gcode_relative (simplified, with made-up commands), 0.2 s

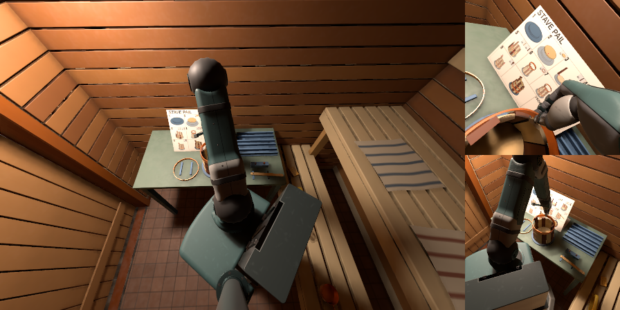R 448 -314 988, -13 8 -99, 77 -62 -16, 0, tips 14 41 124, 21 52 126, 8 54 124. Base. Head -55 56. Camera -20 115 1746, 32 -46 -83, -82 -57 0

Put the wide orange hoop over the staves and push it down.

G91 G1 X2.2 Y-4.5 Z-4.0 A-0.1 B0.0 C-0.3 S0.0
